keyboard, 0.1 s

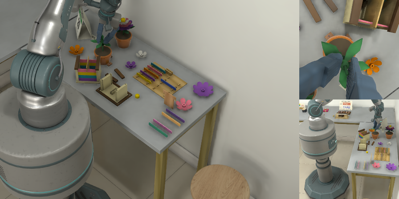R -176 1291 1582, -23 97 3, -97 -23 12, 14. Camera 2058, 2 72 69, 100 -3 0

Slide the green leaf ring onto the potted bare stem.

> z4
